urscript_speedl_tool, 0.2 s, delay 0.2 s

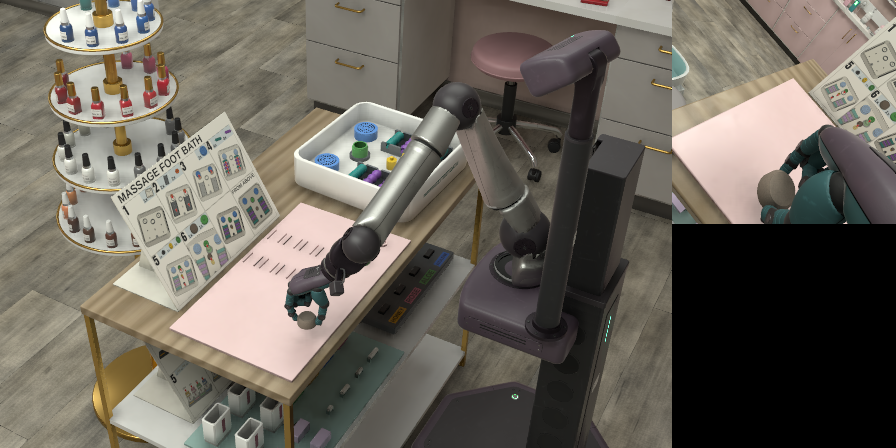R -62 1409 1551, 0 100 0, -98 0 22, 22, tips 17 20 124, 15 70 126, 6 43 66, -10 40 59, -21 40 54. Base. Camera 1474, 0 60 80, 100 0 0

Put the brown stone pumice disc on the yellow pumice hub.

speedl(in_tool([-0.240, -0.022, -0.047, 0.00, 0.00, 0.00]), a=5)
rq_move(237)
set_thumb([0.000, 0.000, 0.000])
set_index([0.000, 0.000, 0.000])
set_middle([0.000, 0.003, -0.005])
set_ring([0.000, 0.002, -0.006])
set_little([-0.001, 0.003, -0.005])
set_base([0.000, 0.000, 0.00])
